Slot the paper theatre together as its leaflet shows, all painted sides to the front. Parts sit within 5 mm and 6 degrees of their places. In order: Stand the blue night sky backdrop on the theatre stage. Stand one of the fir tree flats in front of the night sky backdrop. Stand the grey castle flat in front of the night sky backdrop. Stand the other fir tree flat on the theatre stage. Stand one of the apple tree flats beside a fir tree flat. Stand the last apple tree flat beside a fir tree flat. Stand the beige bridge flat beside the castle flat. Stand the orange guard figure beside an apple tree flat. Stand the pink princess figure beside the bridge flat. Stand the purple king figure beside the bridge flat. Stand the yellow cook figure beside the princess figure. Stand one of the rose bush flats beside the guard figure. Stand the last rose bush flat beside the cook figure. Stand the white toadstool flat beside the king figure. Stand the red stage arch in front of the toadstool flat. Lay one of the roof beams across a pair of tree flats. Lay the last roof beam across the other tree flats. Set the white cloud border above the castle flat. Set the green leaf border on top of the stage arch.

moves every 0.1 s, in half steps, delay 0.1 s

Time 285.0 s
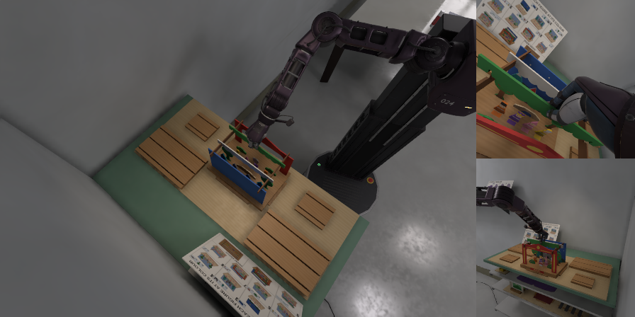C565 R513719365496600496432494427000t513532604i520543606m506544605r491536547l482535542e565639427

R503510498
R503510498
R504510500
R504512500
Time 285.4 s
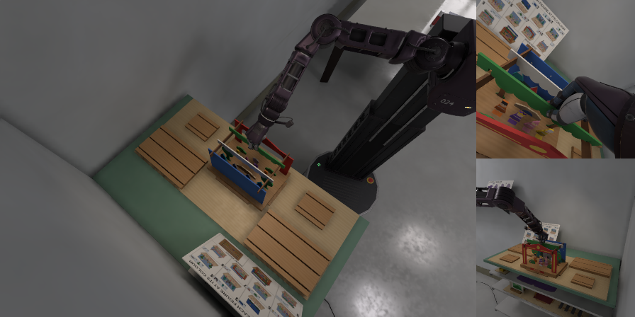C565 R513721365496600496432495427000t513532604i520543606m506544605r491536547l482535542e565640426

R503512498
R503510498
R503506498
R504506500
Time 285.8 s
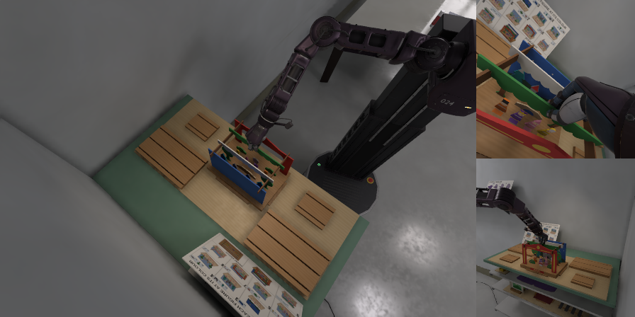C565 R513724365496600496432495427000t513532604i520543606m506544605r491536547l482535542e565641425

R504506500
R504504500t502515495i499496498
R504502500
hold
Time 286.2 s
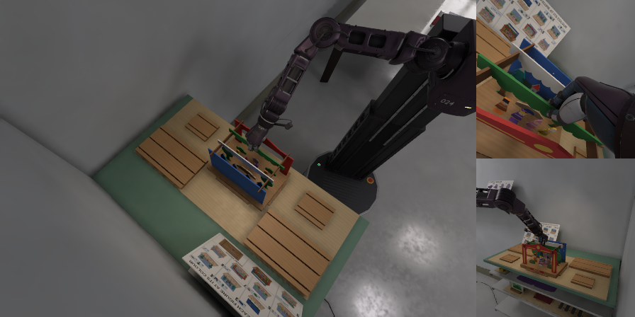C565 R513725365496600496432494427000t513532604i520543606m506544605r491536547l482535542e565641425

hold
Rt502511496i500498499m499495498
Rt501504499i500499500m500498499
Rt500499500i500501501m500501500
Rt500497500i500503501m500503500
Rt500495500i499506501m500505500
Rt500491500i500514500m500509500r500499503l500499503
